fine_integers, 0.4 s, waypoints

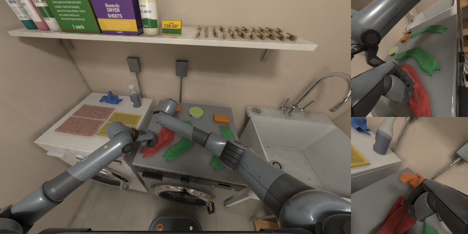R 675 53 906, 1 1 -100, 100 2 1, 0, tips 17 45 120, 24 57 124, 6 56 124, -13 52 121. L 466 140 906, -1 0 -100, -63 77 0, 0, tips 18 -46 120, 25 -59 125, 6 -56 124, -13 -51 121. Base. Head 0 46. Camera 131 0 1478, 70 0 -72, 0 -100 0
67491,5286,90576,-21932,-22466,-194,0,1665,4502,12020,2439,5700,12449,560,5579,12361,-1296,5155,12134,46603,14017,90622,10561,-29521,21,0,1762,-4581,12039,2457,-5918,12534,560,-5553,12408,-1294,-5126,12132,0,0,0,11,7985

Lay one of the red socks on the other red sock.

67565,5575,90143,-21930,-22470,-234,58,2084,6814,10803,2247,3869,11608,560,4714,11953,-1311,5219,12132,46598,14408,90106,10568,-29532,9,0,2085,-6898,10798,2261,-3744,11609,560,-4697,11967,-1302,-5113,12131,-3,0,-1,9,7986
